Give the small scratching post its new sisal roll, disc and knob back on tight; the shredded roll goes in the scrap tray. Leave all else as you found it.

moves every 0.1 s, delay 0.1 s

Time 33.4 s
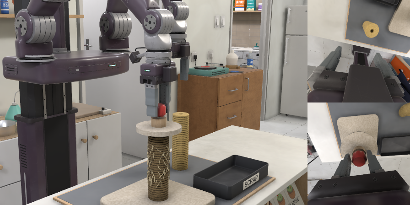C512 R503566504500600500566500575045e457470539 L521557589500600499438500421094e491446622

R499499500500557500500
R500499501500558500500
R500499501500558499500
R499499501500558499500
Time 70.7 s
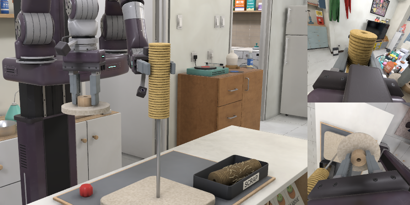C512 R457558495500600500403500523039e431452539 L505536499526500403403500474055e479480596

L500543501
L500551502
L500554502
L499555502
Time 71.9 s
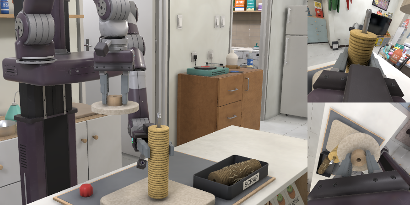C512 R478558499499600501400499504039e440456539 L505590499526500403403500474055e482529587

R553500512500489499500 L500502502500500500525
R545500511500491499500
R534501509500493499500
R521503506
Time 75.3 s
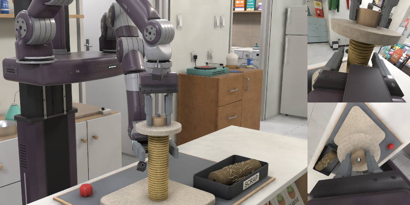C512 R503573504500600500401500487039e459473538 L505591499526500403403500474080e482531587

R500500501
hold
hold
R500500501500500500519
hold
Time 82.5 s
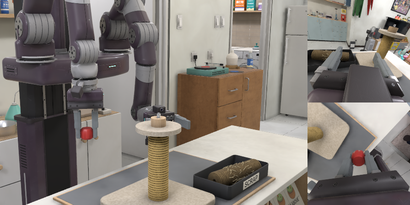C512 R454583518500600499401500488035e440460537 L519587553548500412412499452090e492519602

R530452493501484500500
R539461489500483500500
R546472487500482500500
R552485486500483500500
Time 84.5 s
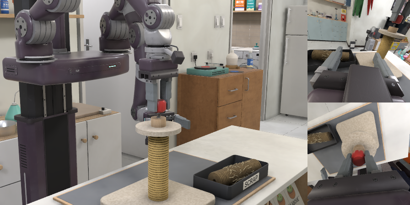C512 R503563504500600500424500435035e458466538 L519587553548500412412499452090e492519602

R499504501
R499504501
R499503501
hold
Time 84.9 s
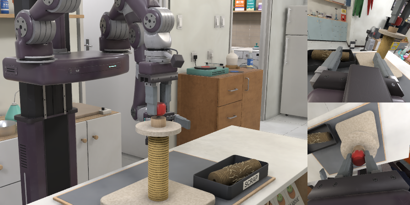C512 R503566504500600500424500435035e459466538 L519587553548500412412499452090e492519602

hold
R499500501501510500500
R499500501501532500500
R499500501501550500500
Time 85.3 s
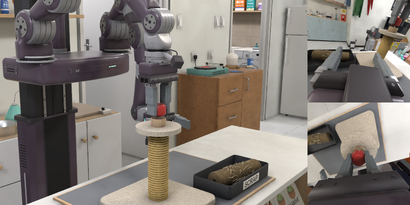C512 R503566504500600500421500439035e459467538 L519587553548500412412499452090e492519602

R499500501500557500500
R499500501501558500500
R499500501501558500500
R499500501501558500500
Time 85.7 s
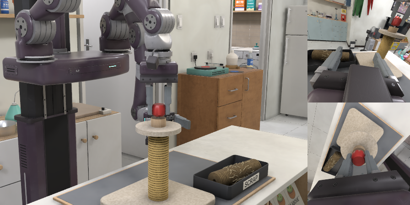C512 R503566504500600500401500511035e459467538 L519587553548500412412499452090e492519602

R498500501500558500500
R498500501501558500500
R498500501501557500500
R498500501501558501500
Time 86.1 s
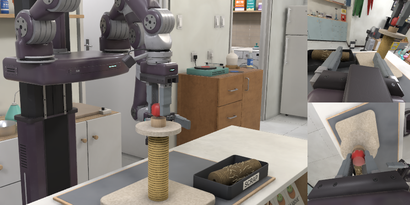C512 R503566504501600500442500581034e459467538 L519587553548500412412499452090e492519602

R498500501501558501500 L499499501
R498500501501558500500
R498500502501558500500
R498500502501558500500
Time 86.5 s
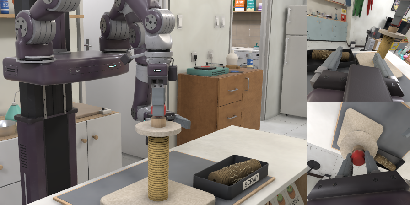C512 R503566504500600499521501598034e459467538 L519587553548500412412499452090e492519602

R498501502502558500500
R498500502502557499500
R499500502501557499500
R499500501500558500500
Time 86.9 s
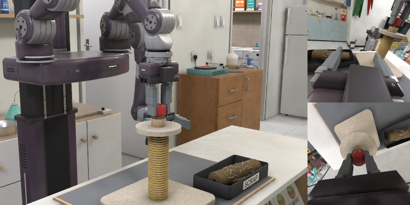C512 R503566504500600500587500550034e459467538 L519587553548500412412499452090e492519602

R499500501501558500500
R499500501501558500500
R499500501501558500500
R499500501501558500500
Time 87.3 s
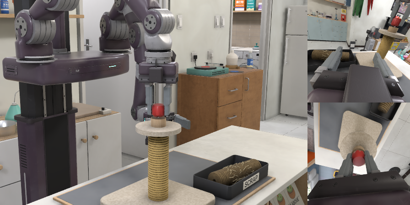C512 R503566504500600500595500469034e459467538 L519587553548500412412499452090e492519602

R499500501501558500500
R499500501501558500500
R499500501501557500500
R500500501501557500500
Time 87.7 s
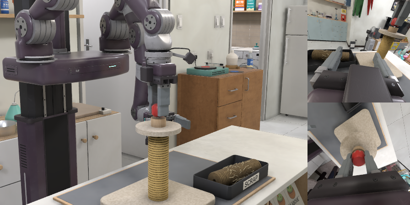C512 R503566504500600500540500408034e459467538 L519587553548500412412499452090e492519602

R500500501501558500500
R500500501501548500500
R500500501501525500500
hold
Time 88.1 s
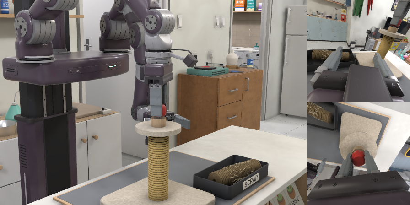C512 R503566504500600500463499407034e459467538 L519587553548500412412499452090e492519602

R500500501501501499500
hold
hold
R500500501500499499511
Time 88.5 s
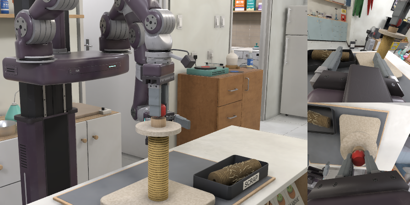C512 R503566504500600500457500410034e459468538 L519587553548500412412499452090e492519602

hold
hold
hold
R499498501500490500500
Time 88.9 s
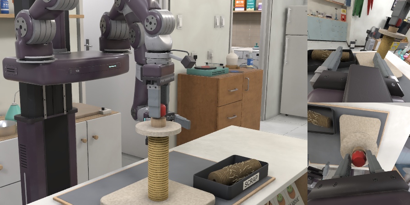C512 R503567504500600500457500410045e459468538 L519587553548500412412499452090e492519602

R499499501500468500500
R499499501500450500500
R499499501500443500500
R499499501500442500500
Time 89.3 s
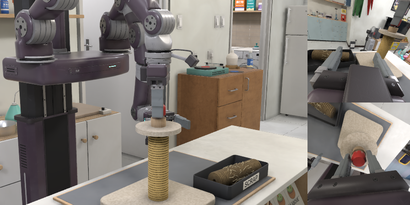C512 R503566504500600500496500400045e459468538 L519587553548500412412499452090e492519602

R500499501499442500500
R500499501499442499500
R500499501500442499500
R499498501500442500500
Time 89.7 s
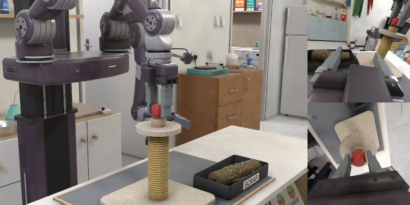C512 R503567504500600500572500430045e459468538 L519587553548500412412499452090e492519602

R499498501499442500500
R499499501499442500500
R499499501500443500500
R499499501500443500500
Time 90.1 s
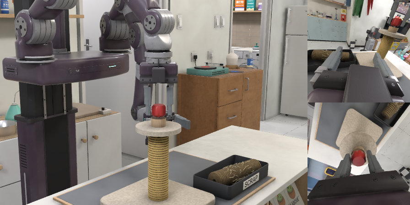C512 R503566504500600500600500507045e459467538 L519587553548500412412499452090e492519602

R500499501499442500500
R500499501499442500500
R499499501499442500500
R499499501500443500500
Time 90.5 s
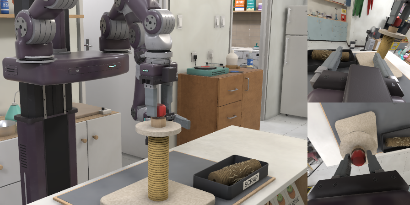C512 R503566504500600500562500579045e459468538 L519587553548500412412499452090e492519602

R499499501500442500500
R499499501499442500500
R499499501499442500500
R500499501499443500500
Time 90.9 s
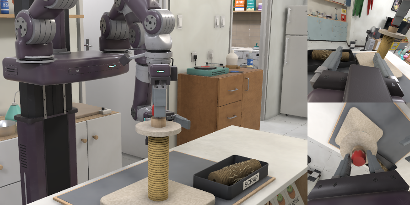C512 R503566504500600501483500599045e459468538 L519587553548500412412499452090e492519602

R500499501499443499500
R499499501500442499500
R499499501499442500500
R500499500499442500500
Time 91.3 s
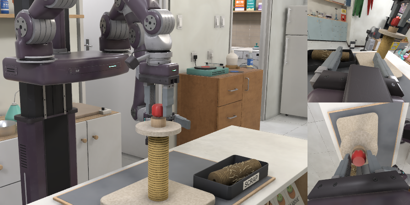C512 R503566504500600501416500554045e459468538 L519587553548500412412499452090e492519602

R500499501499442500500
R499499501500442500500
R499499501500443500500
R499499501500453499500
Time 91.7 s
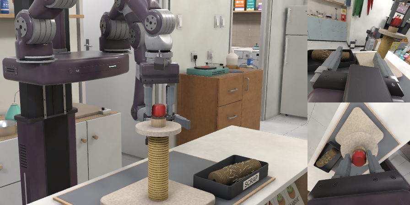C512 R503566504500600500404500473045e459468538 L519587553548500412412499452090e492519602

R499499501499474499500
hold
hold
R499499501500501500460
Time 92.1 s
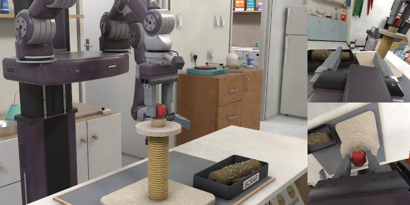C512 R503566503500600500424500435045e459468538 L519587553548500412412499452090e492519602

R500499501500501500460
R500499501500500500460
R499499501500500500490
R499499501500511500490
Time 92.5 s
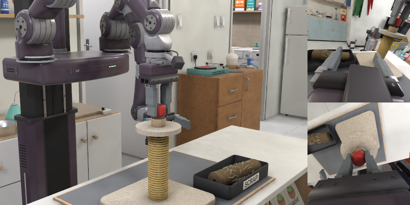C512 R503566504500600500424500435036e459468538 L519587553548500412412499452090e492519602

R499499501500533500490
R499499501501550500500e502499498
R500499501501556500500
R500499501501557500500
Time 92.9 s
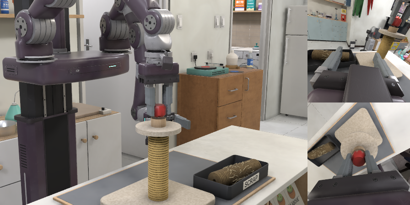C512 R503566504500600500404500471036e459468538 L519587553548500412412499452090e492519602

R500499501501558500500
R500499501501558500500
R500499501501558500500
R500499501501558500500
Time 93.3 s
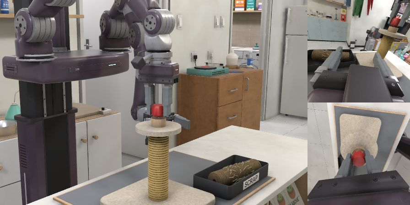C512 R503566504500600500414500551036e459467538 L519587553548500412412499452090e492519602

R500499501501558500500
R500499501501557500500
R500499501501558500500
R500499501501558499500
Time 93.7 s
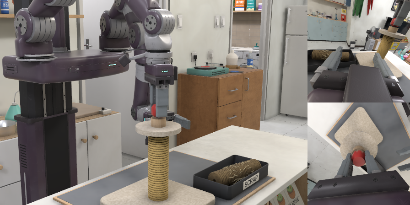C512 R503566504500600500480500598036e459468538 L519587553548500412412499452090e492519602

R500499501501558499500
R500499501501558499500
R500499501501558499500
R500499501501557499500
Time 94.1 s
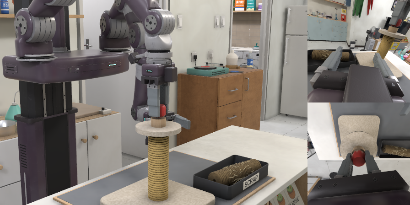C512 R503566504500600499560501580036e459468538 L519587553548500412412499452090e492519602

R500499501501558499500
R500499501501558499500
R500499501501558499500
R500499501501558499500
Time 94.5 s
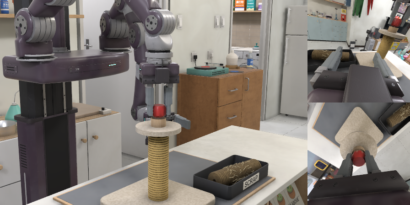C512 R503567504499600500600501509036e459468538 L519587553548500412412499452090e492519602

R500499501501558499500
R500499501500558499500
R500499501500558499500
R500499501500558499500
